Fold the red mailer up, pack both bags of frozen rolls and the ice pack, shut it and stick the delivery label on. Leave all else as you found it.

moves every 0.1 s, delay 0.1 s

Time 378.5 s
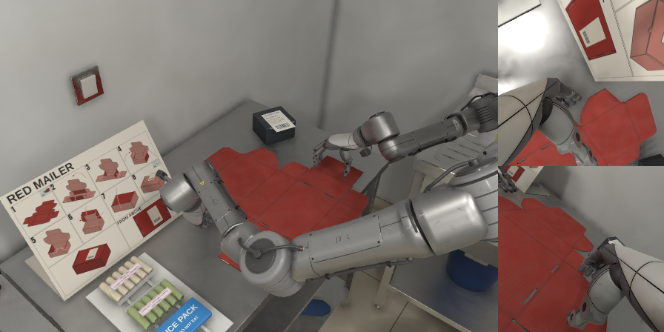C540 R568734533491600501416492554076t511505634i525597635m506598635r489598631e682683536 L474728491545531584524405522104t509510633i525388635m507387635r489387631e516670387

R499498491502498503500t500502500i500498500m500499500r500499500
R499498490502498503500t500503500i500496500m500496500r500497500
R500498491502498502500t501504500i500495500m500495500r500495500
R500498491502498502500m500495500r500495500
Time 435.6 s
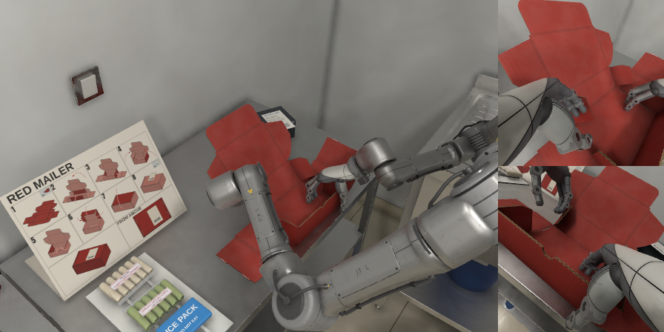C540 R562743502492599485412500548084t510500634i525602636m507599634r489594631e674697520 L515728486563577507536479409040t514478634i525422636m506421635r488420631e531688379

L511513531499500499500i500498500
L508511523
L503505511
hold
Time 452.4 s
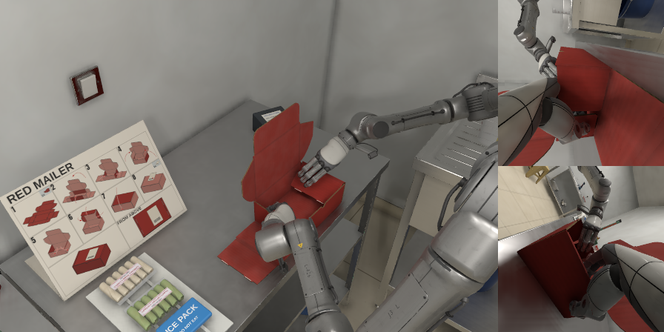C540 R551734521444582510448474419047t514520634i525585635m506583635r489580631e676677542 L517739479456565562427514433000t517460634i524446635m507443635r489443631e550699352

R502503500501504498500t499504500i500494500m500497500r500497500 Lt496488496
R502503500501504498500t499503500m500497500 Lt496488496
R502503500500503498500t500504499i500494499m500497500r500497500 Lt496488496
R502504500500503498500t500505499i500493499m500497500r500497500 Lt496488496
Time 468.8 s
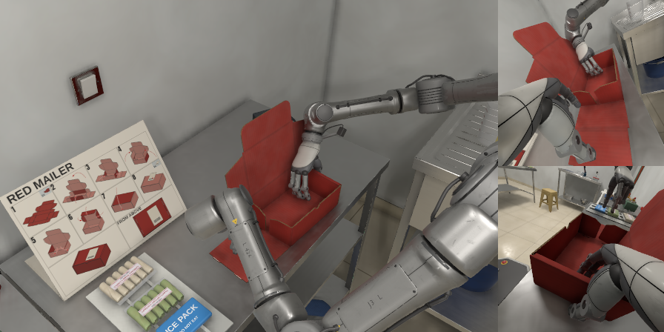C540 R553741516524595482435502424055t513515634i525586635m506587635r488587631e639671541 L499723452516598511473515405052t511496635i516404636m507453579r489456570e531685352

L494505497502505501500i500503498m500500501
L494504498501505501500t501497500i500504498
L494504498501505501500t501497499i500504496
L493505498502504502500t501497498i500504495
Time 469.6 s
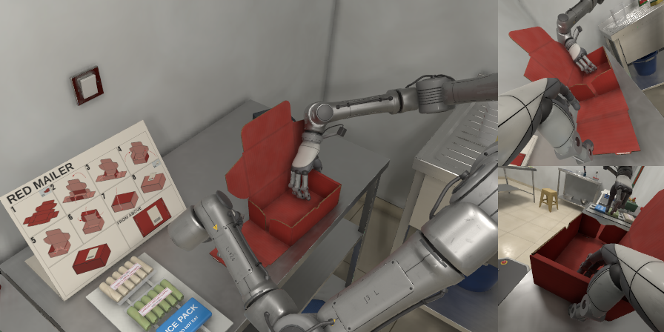C540 R553741516524595482435502424055t513515634i525586635m506587635r489587631e639671541 L493728450514598515460519410038t513488629i516414627m507453580r489457572e528683355

Rr499497500 L495509497501504501500t501495495
L496513497t501496496i501504498
L496516497500502500500t501497497
L497524497i500504500
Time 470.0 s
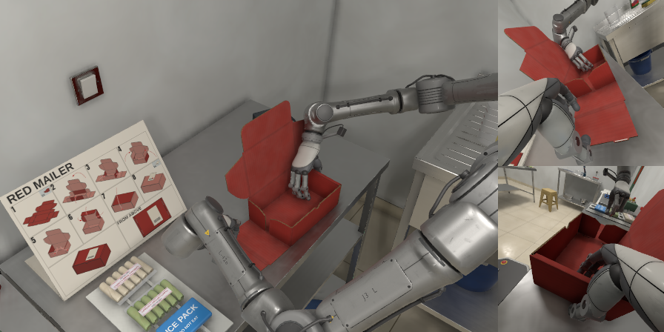C540 R553741516524595482435502424055t513515634i525586635m506587635r489587631e639671541 L490733449514598516456520413031t514482623i517419624m507453580r489457572e528683357

L498532498500500501500t500498500i500502500
L501529499t500497500
L503516501t500499500i500502499
L504505503t500496499i501506498m500500498r500500498
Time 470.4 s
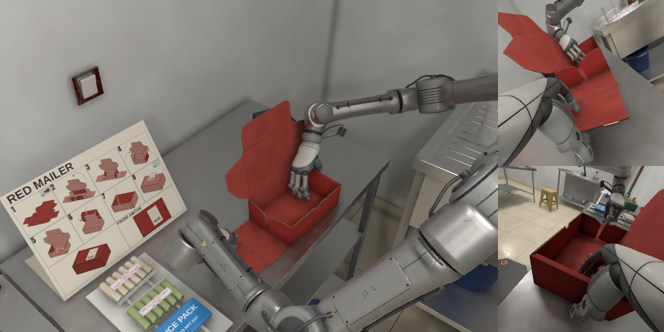C540 R553741516524595482435502424055t513515634i525586635m506587635r489587631e639671541 L489745448514598516455520413027t515480622i517421624m507453580r489457572e529686360

L505500505t500500499i500499500m499500500r500500499
L506499506500500500500t500498500m500500501
L506499506i499497501m500500501r500500501
L505494505502500499500
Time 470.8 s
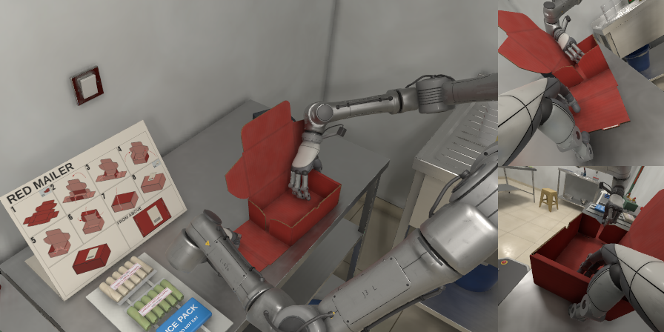C540 R553741516524595482435502424055t513515634i525586635m506587635r489587631e639671541 L491745450514598516455520413025t515478622i517421623m507453580r489457571e530686361

Rr499497501 L504488503503500497500
L503484502505500495500
L503483503507500494500t501496500
L503484503507500494500t501494499
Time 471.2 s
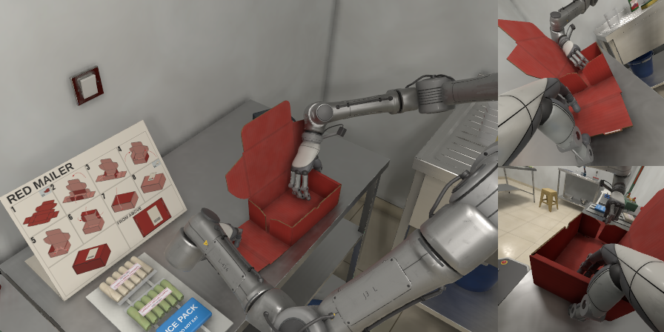C540 R553741516524595482435502424055t513515634i525586635m506587635r489587631e639671541 L492740451519596521456527414028t514481623i517421624m507453580r489457571e530686361

L504484504506500494500
Rr500498501 L505484505506500494500t501492499
L505485505505500495500t502491499
L500494500504500496500t502490499
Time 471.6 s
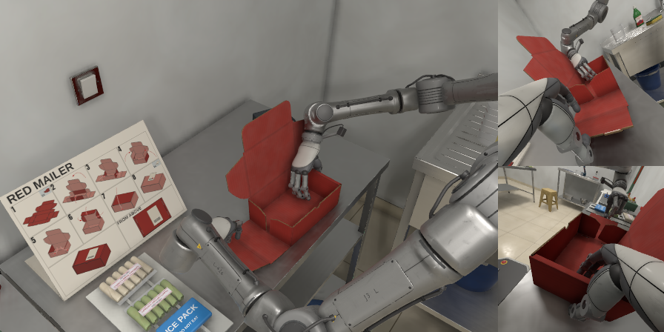C540 R553741516524595482435502424055t513515634i525586635m506587635r489586631e639671541 L493734452526592529459538417029t514482622i517421624m507453580r489457571e530686360

L492505492t502490499
Rr499499501 L489515488t501492499
L489519487t500501500
L493514491t499505501
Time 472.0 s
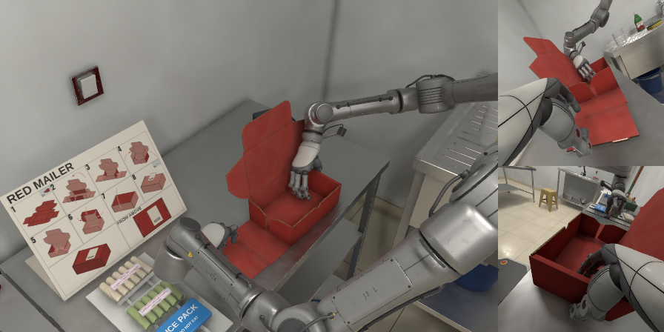C540 R553741516524595482435502424055t513515634i525586635m506587635r489586631e639671541 L490737449529590532460541418019t516472621i517421624m507453580r489457571e529686361

L497505496
hold
hold
Rr500500501 L503503500
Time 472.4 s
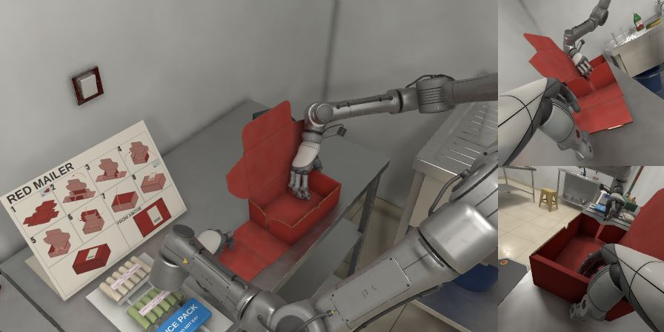C540 R553741516524595482435502424055t513515634i525586635m506587635r489586631e639671541 L488740447529590532460541418024t515477622i517421624m507453580r489457571e529685362

L505507501
L506510502500499500500
L505510502
Rr499500501 L505506504
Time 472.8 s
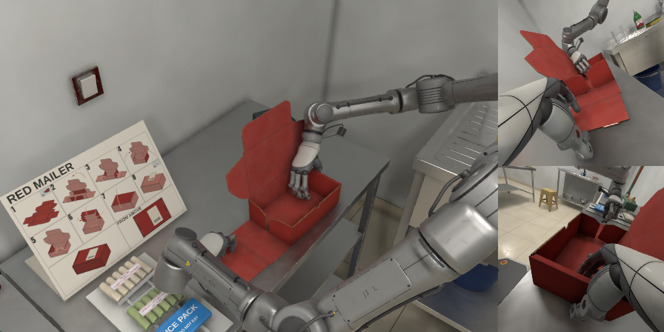C540 R553741516524595482435502424055t513515634i525586635m506587635r489587631e639671541 L490743447529590532460541418024t515477622i517421624m507453580r489457571e530687363

L506501506
L507501507
Rr499500501 L507500506t500501500
L506493504
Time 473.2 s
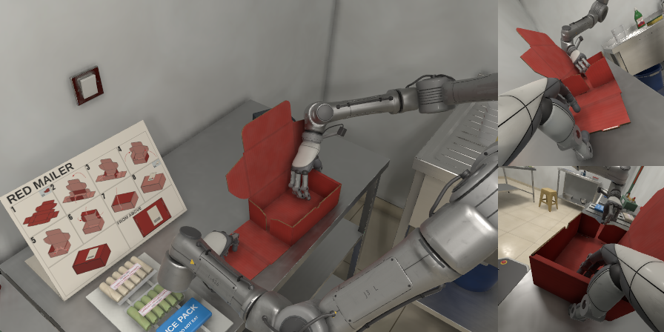C540 R553741516524595482435502424055t513515634i525586635m506587635r489587631e639671541 L492744450528591532461541418025t515478622i517421624m507453580r489457571e531688364

Rr499501501 L505486504
L505481505t501496500
L506480506
L508481508t501493499
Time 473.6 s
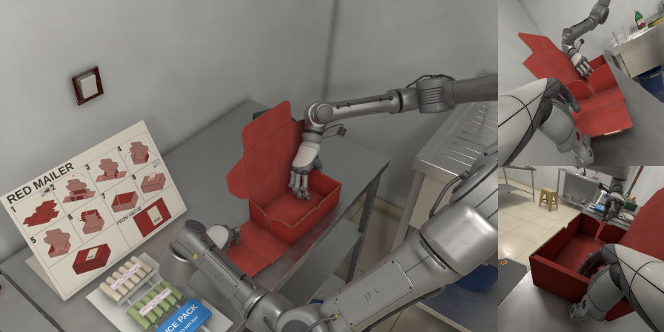C540 R553741516524595482435503424055t513515634i525586635m506587635r489586631e639671541 L493738451528591531461541418030t514483623i517421624m507453580r489457571e531688362

L509483509t501491499
L507489507t502490499
Rr499502501 Lt502489499
Lt502489499
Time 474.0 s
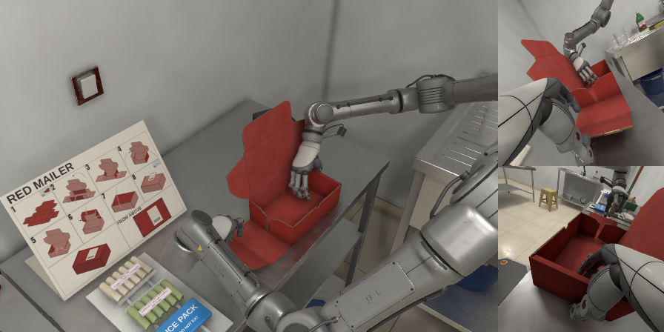C540 R553741516524595482435503424055t513515634i525586635m506587635r488586631e639671541 L495733453528591531461541418029t514482622i517421624m507453580r489457571e531687360

Lt502489499
Lt502489499
Rr500503501 L500504498t502489499
L494509490t502489499
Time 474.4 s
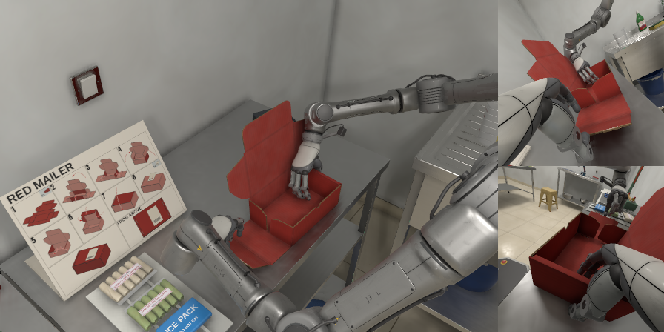C540 R553741516524595482434503425055t513515634i525586635m506587635r488586631e639671541 L494733452528591531461541418025t515478622i517421624m507453580r489457571e531687360

L491515487500499500500
L491520488t501495500
Rr499503501 L495517491t499503501
Lt499507501
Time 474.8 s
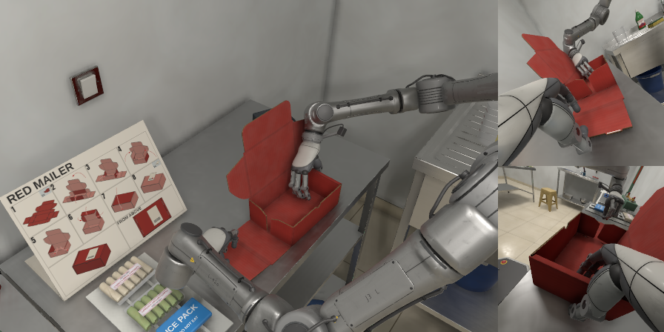C540 R553741516524595482434503425055t513515634i525586635m506587635r489587631e639671541 L491740447528591532461541417016t517469621i517421624m507453580r489457571e531687360

Lt499507501
Lt499505500
hold
L500504501
